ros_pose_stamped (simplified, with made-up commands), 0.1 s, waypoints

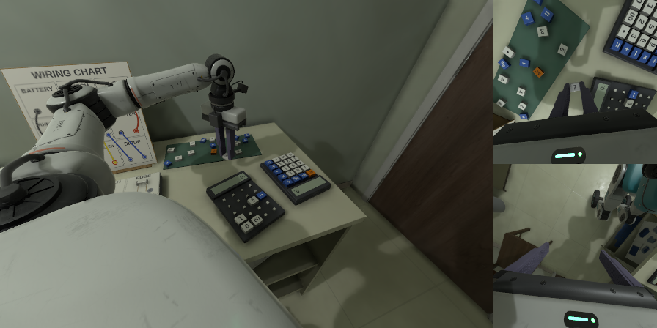R 300 -410 325, 0 0 -100, 0 100 0, 128. L 399 473 72, 1 1 -100, 28 -96 -1, 24. Base. Head 49 40. Camera 126 64 436, 51 57 -64, 75 -66 0
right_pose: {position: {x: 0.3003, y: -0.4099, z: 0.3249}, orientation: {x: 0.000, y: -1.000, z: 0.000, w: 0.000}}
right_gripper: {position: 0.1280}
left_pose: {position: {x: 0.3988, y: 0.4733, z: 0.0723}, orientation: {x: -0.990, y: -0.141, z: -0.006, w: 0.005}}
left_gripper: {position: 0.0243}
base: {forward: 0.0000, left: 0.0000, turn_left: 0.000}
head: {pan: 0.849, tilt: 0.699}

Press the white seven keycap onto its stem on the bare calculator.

left_pose: {position: {x: 0.3623, y: 0.4220, z: 0.0745}, orientation: {x: -0.939, y: -0.344, z: 0.001, w: 0.001}}
left_gripper: {position: 0.0002}
base: {forward: -0.0001, left: 0.0000, turn_left: 0.000}
head: {pan: 0.845, tilt: 0.699}
